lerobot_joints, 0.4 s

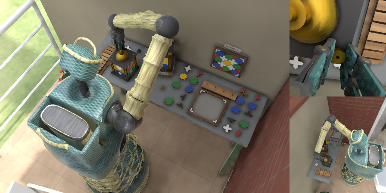R joints 134 7 59 111 -51 -58 88, 558 156 184, 0 1 -100, 13 99 1, 20. Torso joints 616. Base. Camera -401 -694 1678, 40 29 -87, 49 -87 -6
{"j1.pos": 133.6, "j2.pos": 6.9, "j3.pos": 58.8, "j4.pos": 111.2, "j5.pos": -51.4, "j6.pos": -57.7, "j7.pos": 87.8, "grip.pos": 18, "t1.pos": 616.3, "forward.pos": 0.0, "left.pos": 0.0, "turn_left.pos": 0.0}

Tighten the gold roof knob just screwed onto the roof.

{"j1.pos": 142.1, "j2.pos": 0.5, "j3.pos": 50.1, "j4.pos": 110.9, "j5.pos": -38.3, "j6.pos": -50.1, "j7.pos": 129.7, "grip.pos": 15, "t1.pos": 616.4, "forward.pos": 0.0, "left.pos": 0.0, "turn_left.pos": 0.0}
